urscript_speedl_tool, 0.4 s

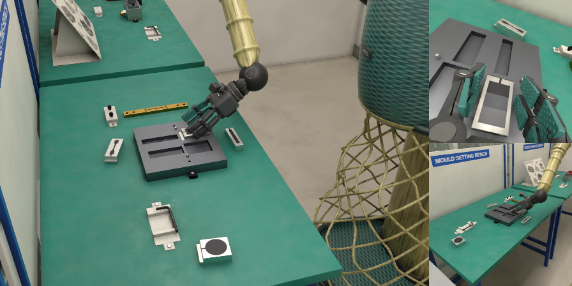R -64 789 1270, -78 58 -23, -28 0 96, 54. Camera 852, 0 56 83, 100 0 0

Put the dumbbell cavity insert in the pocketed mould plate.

speedl(in_tool([0.003, 0.001, -0.003, 0.00, 0.00, 0.00]), a=5)
rq_move(133)
